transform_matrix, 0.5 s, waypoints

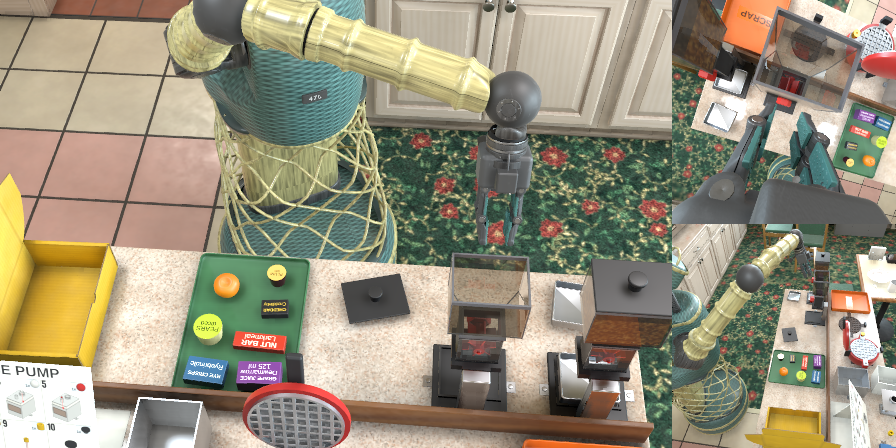R 833 118 389, 33 -16 -93, -38 -93 2, 31. Camera 1559 -380 1555, -57 17 -80, 33 94 -3
matrix: 0.863 -0.379 0.334 0.833 -0.345 -0.925 -0.160 0.118 0.369 0.023 -0.929 0.389; gripper: 0.031

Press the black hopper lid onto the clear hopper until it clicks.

matrix: 0.893 -0.306 0.331 0.756 -0.282 -0.952 -0.120 0.069 0.352 0.014 -0.936 0.304; gripper: 0.039
